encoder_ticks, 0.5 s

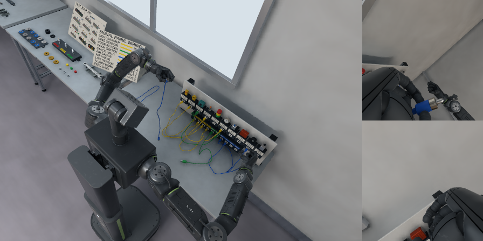R joints 92 102 -98 113 129 -8 38, 507 -402 390, 56 79 -26, 82 -57 0, 14, tips 14 21 90, 14 58 92, 5 36 63, -9 34 55, -18 33 50. L joints 69 42 -24 116 114 -67 84, 386 56 605, -51 -85 -14, -86 48 18, 3, tips 14 -29 90, 15 -51 91, 6 -38 53, -8 -36 46, -18 -36 42. Torso joints 801. Base. Camera -245 -459 1390, 52 32 -79, 66 -74 13
3094,3205,929,3335,3516,1959,2479,14,14,21,90,14,58,92,5,36,63,-9,34,55,-18,33,50,2833,2523,1780,3370,3344,1285,3009,3,14,-29,90,15,-51,91,6,-38,53,-8,-36,46,-18,-36,42,801,0,0,2048

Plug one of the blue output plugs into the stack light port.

3093,3205,930,3335,3516,1959,2479,14,15,20,91,14,58,92,5,37,63,-9,34,55,-17,33,50,2758,2581,1745,3473,3270,1346,3025,0,15,-33,88,16,-47,89,6,-38,53,-8,-36,46,-18,-36,42,801,0,0,2048
